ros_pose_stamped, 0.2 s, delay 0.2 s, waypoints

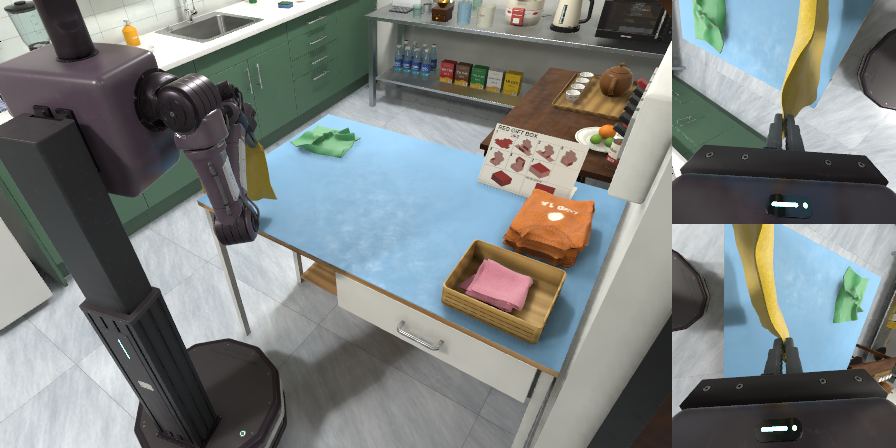R 423 -115 1080, 44 0 -90, 90 1 44, 4. L 423 102 1080, 44 0 -90, -90 0 -44, 4. Base. Camera -612 -818 1739, 71 31 -63, 35 -93 -6
right_pose: {position: {x: 0.4226, y: -0.1150, z: 1.0802}, orientation: {x: 0.687, y: 0.690, z: 0.160, w: 0.161}}
right_gripper: {position: 0.0044}
left_pose: {position: {x: 0.4227, y: 0.1025, z: 1.0800}, orientation: {x: -0.689, y: 0.688, z: -0.160, w: 0.161}}
left_gripper: {position: 0.0044}
base: {forward: 0.0000, left: 0.0000, turn_left: 0.000}

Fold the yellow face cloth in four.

right_pose: {position: {x: 0.4227, y: -0.1154, z: 1.0802}, orientation: {x: 0.686, y: 0.692, z: 0.159, w: 0.160}}
right_gripper: {position: 0.0000}
left_pose: {position: {x: 0.4229, y: 0.1021, z: 1.0799}, orientation: {x: -0.692, y: 0.686, z: -0.156, w: 0.162}}
left_gripper: {position: 0.0000}
base: {forward: -0.0326, left: 0.1042, turn_left: -0.135}
